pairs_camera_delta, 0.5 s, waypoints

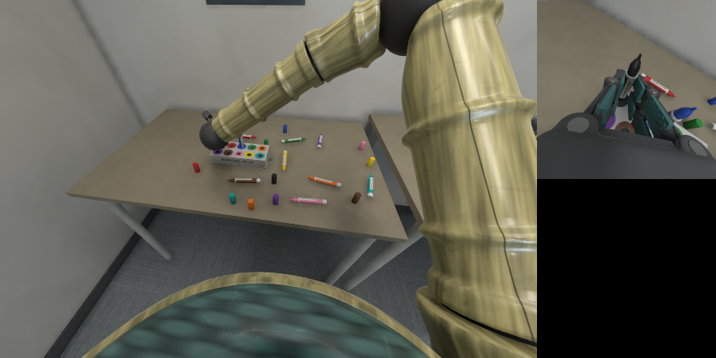R -204 -186 746, -20 -25 95, 97 -18 16, 17. Base. Camera 518, 0 -69 -72

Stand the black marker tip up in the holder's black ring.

position x=+0 y=+16 z=+16 rotation rx=+0.0 ry=+0.0 rz=+0.1 grip=-17 | base forward=+0 left=+0 turn_left=+0.0
